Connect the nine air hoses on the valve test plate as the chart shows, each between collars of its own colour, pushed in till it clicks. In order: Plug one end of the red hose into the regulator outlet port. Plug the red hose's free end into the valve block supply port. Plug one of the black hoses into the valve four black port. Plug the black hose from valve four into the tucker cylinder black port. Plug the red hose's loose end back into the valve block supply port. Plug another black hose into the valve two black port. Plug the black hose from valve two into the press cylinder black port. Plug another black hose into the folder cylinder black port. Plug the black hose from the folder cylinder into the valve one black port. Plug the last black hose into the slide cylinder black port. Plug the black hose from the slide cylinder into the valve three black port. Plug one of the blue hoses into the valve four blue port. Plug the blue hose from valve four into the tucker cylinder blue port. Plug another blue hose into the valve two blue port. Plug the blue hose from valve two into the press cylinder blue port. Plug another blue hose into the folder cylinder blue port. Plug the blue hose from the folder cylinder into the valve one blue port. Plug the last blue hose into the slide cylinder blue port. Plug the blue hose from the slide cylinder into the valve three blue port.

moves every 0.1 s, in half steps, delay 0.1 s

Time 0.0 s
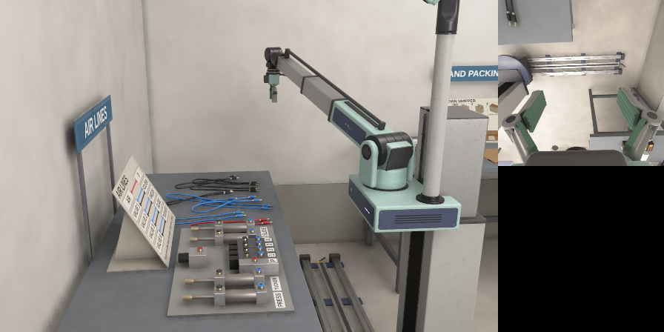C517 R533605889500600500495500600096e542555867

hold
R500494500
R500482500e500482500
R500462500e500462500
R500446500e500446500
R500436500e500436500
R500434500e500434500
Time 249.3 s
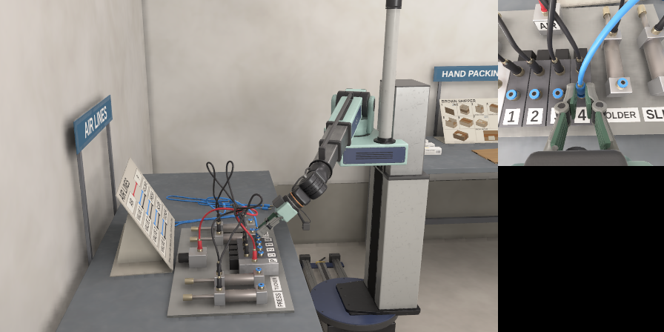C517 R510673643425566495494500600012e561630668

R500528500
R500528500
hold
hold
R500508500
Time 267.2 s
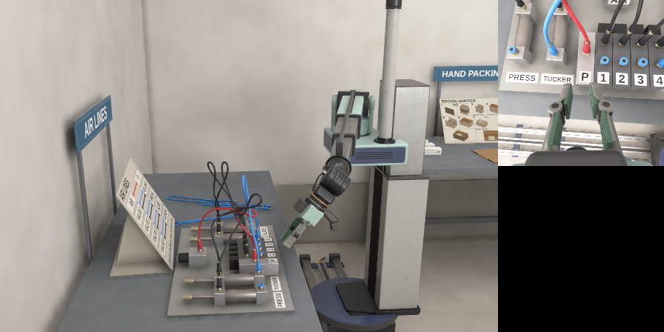C517 R530663613443582493488500599025e569614641

R510496641503510467500
R501498641503510467500
R496500642502510469500
R493500642502510469500
R490502639502510466500
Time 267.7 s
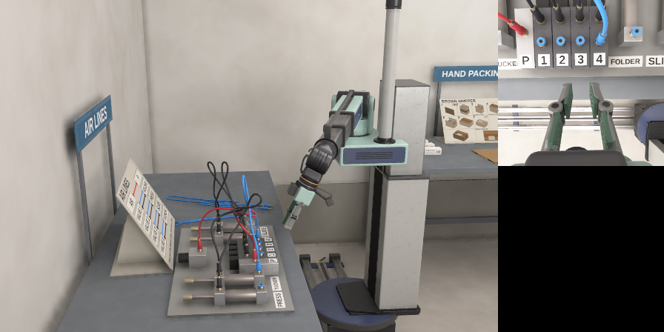C517 R531662640461592497494501600025e561608668

R487504639502510466500
R484504639502510463500
R479506639502512463500
R474508638500512462500
R469510635499512460500
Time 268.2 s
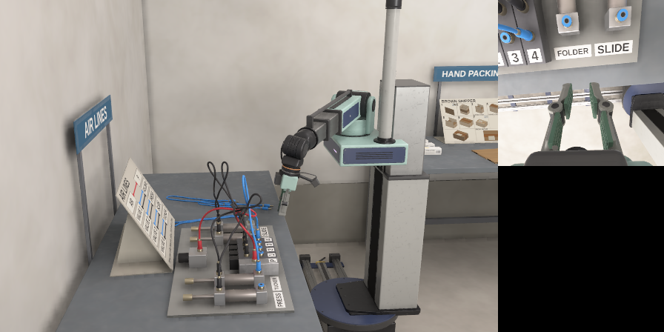C517 R527663670486599500502500600025e546605694

R464510634499510458500
R460512633497510456500
R459514631496512455500
R457516630496512455500
R456518629496512455500
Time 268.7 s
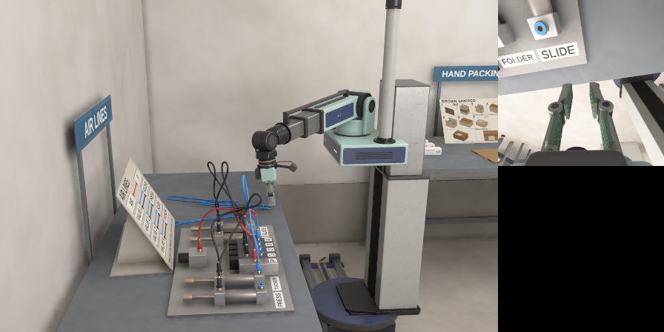C517 R519666699518598498510501599025e524608721

R454522627494512456500
R453526626494512456500
R454528627493510455500
R454530624493510455500
R460530616492508456500
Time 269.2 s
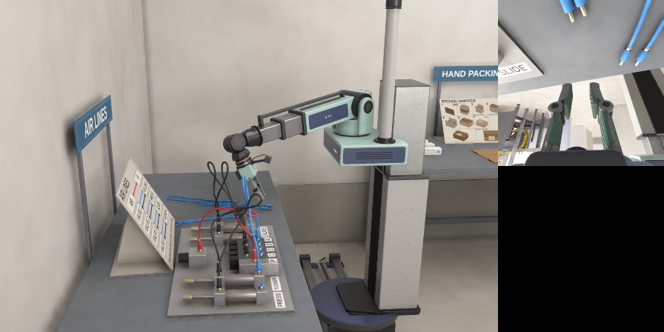C517 R509671726549587490519500598025e501619747

R469532600492508462500
R484536573494506472500
R497538547497504480500
R503528523
hold
